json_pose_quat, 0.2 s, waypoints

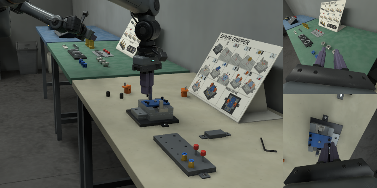R 519 -339 109, 0 -2 -100, -91 -41 1, 9. L 496 477 191, 57 73 -38, 66 -68 -32, 29. Base. Camera 91 -1489 455, 32 90 -28, 94 -33 2
{"right": {"position": [0.519, -0.339, 0.109], "rotation": [0.008, 0.840, -0.542, 0.003], "gripper": 0.009}, "left": {"position": [0.496, 0.477, 0.191], "rotation": [0.326, -0.799, -0.227, -0.451], "gripper": 0.029}, "base": [0.000, 0.000, 0.000]}

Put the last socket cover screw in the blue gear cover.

{"right": {"position": [0.520, -0.313, 0.098], "rotation": [0.004, 0.861, -0.508, 0.002], "gripper": 0.000}, "left": {"position": [0.496, 0.476, 0.190], "rotation": [0.325, -0.800, -0.226, -0.451]}}
